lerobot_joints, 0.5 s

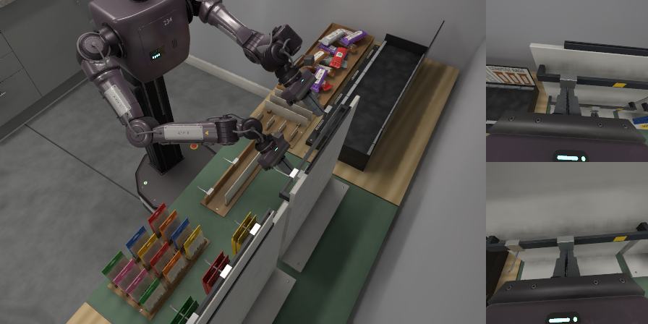R joints 52 8 -46 68 -19 -54 -123, 758 1 207, 79 14 -60, 18 -98 0, 3. L joints 67 9 -26 75 -65 -83 -86, 736 120 396, 79 14 -60, 18 -98 0, 3. Torso joints 757. Base. Camera 1084 -567 1153, -41 42 -81, 72 69 0
{"right_j1.pos": 52.3, "right_j2.pos": 8.4, "right_j3.pos": -46.0, "right_j4.pos": 68.3, "right_j5.pos": -19.2, "right_j6.pos": -54.2, "right_j7.pos": -123.3, "right_grip.pos": 2, "left_j1.pos": 66.6, "left_j2.pos": 9.0, "left_j3.pos": -25.7, "left_j4.pos": 75.1, "left_j5.pos": -65.5, "left_j6.pos": -83.1, "left_j7.pos": -85.6, "left_grip.pos": 2, "t1.pos": 756.6, "forward.pos": 0.0, "left.pos": 0.0, "turn_left.pos": 0.0}

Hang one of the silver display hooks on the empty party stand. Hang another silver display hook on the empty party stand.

{"right_j1.pos": 55.6, "right_j2.pos": 6.0, "right_j3.pos": -46.5, "right_j4.pos": 61.8, "right_j5.pos": -19.2, "right_j6.pos": -52.4, "right_j7.pos": -124.4, "right_grip.pos": 0, "left_j1.pos": 70.2, "left_j2.pos": 9.6, "left_j3.pos": -28.5, "left_j4.pos": 69.2, "left_j5.pos": -62.2, "left_j6.pos": -79.1, "left_j7.pos": -87.3, "left_grip.pos": 0, "t1.pos": 756.6, "forward.pos": 0.0, "left.pos": 0.1, "turn_left.pos": 0.0}
